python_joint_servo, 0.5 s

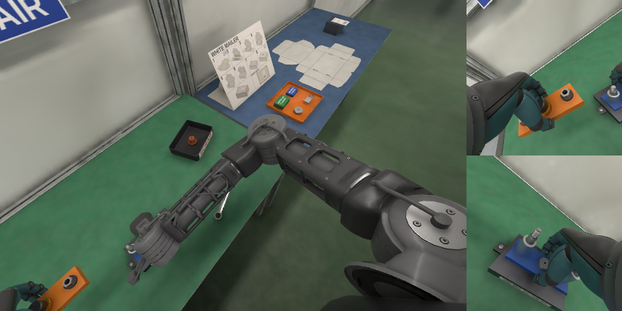R joints 69 24 -97 107 28 -80 90, 487 0 46, 2 -2 -100, 100 2 2, 44, tips 16 15 125, 24 74 126, 6 74 125, -10 43 56. L joints 69 65 -74 131 46 -77 68, 485 214 193, 3 0 -100, -100 -2 -3, 44, tips 14 -15 124, 24 -73 126, 7 -74 125, -10 -43 56. Torso joints 400. Base. Camera 204 -55 701, 35 -43 -83, -78 -63 0
right.servo_j([1.198, 0.427, -1.696, 1.866, 0.484, -1.401, 1.577])
right.gripper.move(0.044)
right.move_thumb(0.016, 0.015, 0.125)
right.move_index(0.024, 0.074, 0.126)
right.move_middle(0.006, 0.074, 0.125)
right.move_ring(-0.010, 0.043, 0.056)
left.servo_j([1.197, 1.137, -1.291, 2.281, 0.796, -1.348, 1.189])
left.gripper.move(0.044)
left.move_thumb(0.014, -0.015, 0.124)
left.move_index(0.024, -0.073, 0.126)
left.move_middle(0.007, -0.074, 0.125)
left.move_ring(-0.010, -0.043, 0.056)
torso.move(0.400)
base.move(0.000, 0.000, 0.000)

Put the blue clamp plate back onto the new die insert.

right.servo_j([1.196, 0.426, -1.696, 1.860, 0.482, -1.397, 1.575])
right.gripper.move(0.061)
right.move_thumb(0.016, 0.005, 0.125)
right.move_index(0.024, 0.087, 0.126)
right.move_middle(0.006, 0.085, 0.125)
right.move_ring(-0.010, 0.042, 0.058)
left.servo_j([1.203, 1.137, -1.286, 2.279, 0.805, -1.352, 1.185])
left.gripper.move(0.029)
left.move_thumb(0.017, -0.049, 0.115)
left.move_index(0.023, -0.057, 0.122)
left.move_middle(0.006, -0.056, 0.119)
